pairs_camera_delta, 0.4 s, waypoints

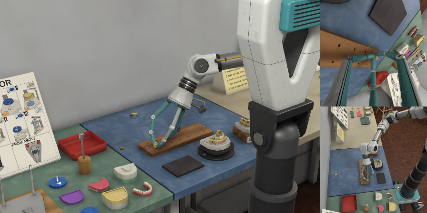R -6 125 1732, -45 89 2, -65 -31 -70, 6, tips 0 -3 198, 11 6 199, -12 6 199. Base. Camera 869, -1 -91 -42

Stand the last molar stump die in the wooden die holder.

position x=+0 y=+2 z=+1 grip=-6 thumb thumb_x=+0 thumb_y=+2 thumb_z=-1 index index_x=-13 index_y=-3 index_z=-5 middle middle_x=+14 middle_y=-3 middle_z=-5 | base forward=+0 left=+0 turn_left=+0.0
